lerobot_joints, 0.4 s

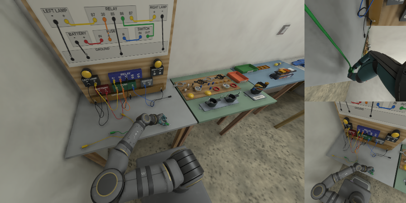R joints -97 80 -79 135 40 39 10, 349 -48 33, -36 -59 -72, 85 -52 0, 4, tips 13 25 104, 14 46 106, 5 37 55. Torso joints 518. Base. Head -15 48. Camera 15 141 668, 65 -17 -74, -26 -97 0
{"j1.pos": -97.1, "j2.pos": 80.5, "j3.pos": -78.7, "j4.pos": 134.7, "j5.pos": 39.5, "j6.pos": 39.2, "j7.pos": 10.3, "grip.pos": 4, "thumb_x.pos": 12.8, "thumb_y.pos": 25.4, "thumb_z.pos": 104.3, "index_x.pos": 13.5, "index_y.pos": 45.9, "index_z.pos": 106.0, "middle_x.pos": 5.4, "middle_y.pos": 37.4, "middle_z.pos": 55.0, "t1.pos": 518.0, "forward.pos": 0.0, "left.pos": 0.0, "turn_left.pos": 0.0, "pan.pos": -14.9, "tilt.pos": 48.1}

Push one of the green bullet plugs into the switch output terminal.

{"j1.pos": -97.6, "j2.pos": 80.7, "j3.pos": -78.8, "j4.pos": 134.5, "j5.pos": 39.3, "j6.pos": 39.9, "j7.pos": 10.7, "grip.pos": 0, "thumb_x.pos": 12.9, "thumb_y.pos": 32.1, "thumb_z.pos": 103.3, "index_x.pos": 14.5, "index_y.pos": 39.6, "index_z.pos": 104.0, "middle_x.pos": 5.4, "middle_y.pos": 37.5, "middle_z.pos": 55.0, "t1.pos": 518.0, "forward.pos": 0.5, "left.pos": -61.9, "turn_left.pos": 0.0, "pan.pos": -14.8, "tilt.pos": 48.0}
